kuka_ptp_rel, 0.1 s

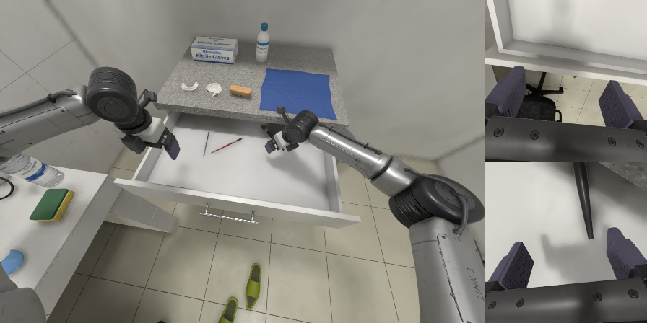R joints 79 24 -88 81 73 -65 20, 641 -63 74, 29 23 -93, 62 -78 0, 94. L joints 99 62 -87 120 99 -97 59, 436 291 234, 0 0 -100, 0 -100 0, 94. Torso joints 198. Camera 226 12 603, 50 9 -86, 18 -98 0

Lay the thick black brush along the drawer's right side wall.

R: PTP_REL {A1 -0.08, A2 -0.01, A3 -0.01, A4 -0.04, A5 -0.06, A6 0.06, A7 -0.02}
